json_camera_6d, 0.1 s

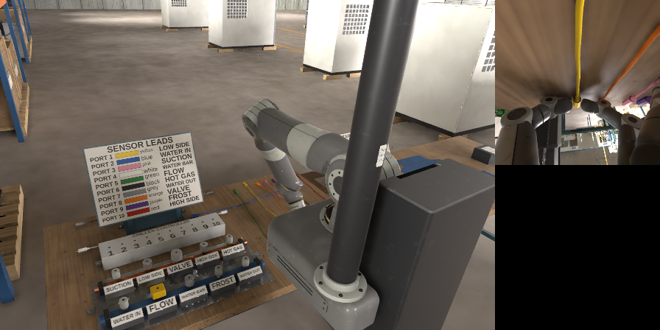R 255 331 1329, 35 93 -8, 88 -30 37, 12, tips 0 -20 157, 30 125 156, 0 15 160, -30 125 157. Base. Camera 898, 3 -89 -45
{"arm": {"position": [0.255, 0.331, 1.329], "rotation": [-0.319, 0.198, 0.927, 0.881, -0.299, 0.367], "gripper": 0.012, "thumb": [0.000, -0.020, 0.157], "index": [0.030, 0.125, 0.156], "middle": [0.000, 0.015, 0.160], "ring": [-0.030, 0.125, 0.157]}, "base": [0.000, 0.000, 0.000]}

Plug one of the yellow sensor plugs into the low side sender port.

{"arm": {"position": [0.256, 0.333, 1.331], "rotation": [-0.314, 0.199, 0.928, 0.881, -0.305, 0.363], "gripper": 0.005, "thumb": [0.000, -0.017, 0.158], "index": [0.030, 0.124, 0.157], "middle": [0.000, 0.010, 0.160], "ring": [-0.030, 0.125, 0.157]}, "base": [0.000, 0.000, 0.000]}
